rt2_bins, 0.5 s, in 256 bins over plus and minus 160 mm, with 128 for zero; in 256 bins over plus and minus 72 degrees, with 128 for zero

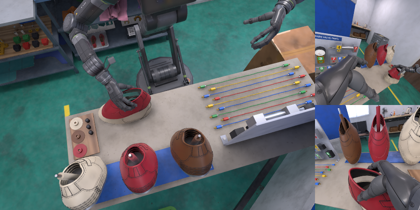R 400 -313 167, 16 68 -72, 97 -22 0, 81, tips 15 -2 126, 21 92 127, 4 97 126, -12 101 122, -28 106 101. L 390 217 379, -19 -83 -53, -96 26 -7, 96, tips 16 12 123, 21 -102 125, 3 -106 126, -13 -107 122, -27 -102 104. Base. Camera 808 -312 993, -37 10 -92, 33 94 -2

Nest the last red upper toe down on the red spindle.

0 149 80 173 156 121 98 86 128 130 128 128 126 128 128 126 128 128 125 128 128 128 128 128 128 128 128 128 128 0 128 128 128 128 128 128 128 128 128 128 128 128 128 128 128 128 128 128
